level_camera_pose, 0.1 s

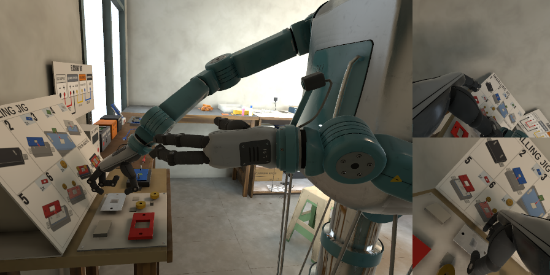R -224 319 587, -3 100 0, -99 -3 -15, 33, tips 15 14 109, 15 80 110, 6 43 75. L -17 90 388, -62 1 78, 77 -21 61, 96, tips 15 12 123, 21 -106 124, 4 -106 125. Camera 347, 1 25 97, 100 -6 0
R444580397497600500401497485033t500500500i500500500m500500500 L496523347438501578577479561096t500500500i500500500m500500500

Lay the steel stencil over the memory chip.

R444582397497600500401497485033m500500499
